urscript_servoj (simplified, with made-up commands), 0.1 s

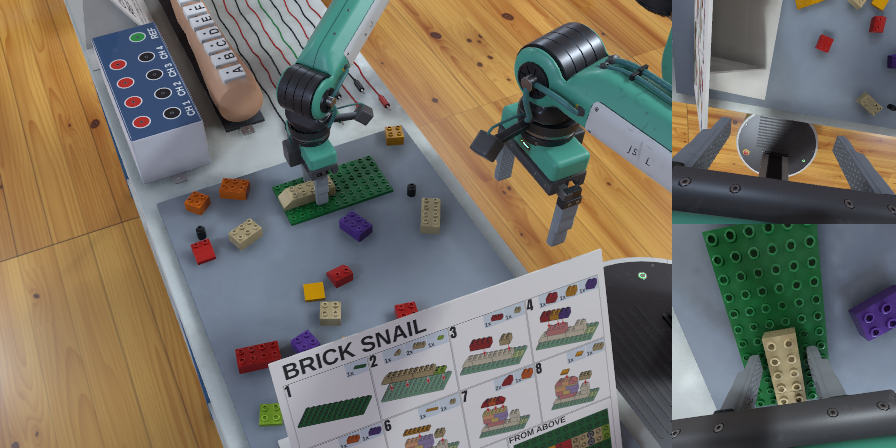R joints 102 42 -123 81 -76 68 34, 671 -327 37, -1 0 -100, 0 100 0, 49. L joints 114 25 -93 101 112 -93 76, 523 48 297, 0 0 -100, 0 -100 0, 110. Torso joints 533. Base. Camera 981 574 1020, -24 -62 -75, -92 39 -3
right: servoj([1.7828, 0.7293, -2.1477, 1.4220, -1.3271, 1.1789, 0.5945])
right: rq_move(142)
left: servoj([1.9841, 0.4415, -1.6213, 1.7684, 1.9535, -1.6189, 1.3279])
left: rq_move(0)
set_torso([0.533])
set_base([0.000, 0.000, 0.0000])

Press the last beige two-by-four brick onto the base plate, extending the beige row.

right: servoj([1.7839, 0.7295, -2.1473, 1.4227, -1.3257, 1.1813, 0.5938])
left: servoj([1.9848, 0.4423, -1.6209, 1.7704, 1.9537, -1.6187, 1.3291])
set_base([0.000, 0.000, -0.0003])
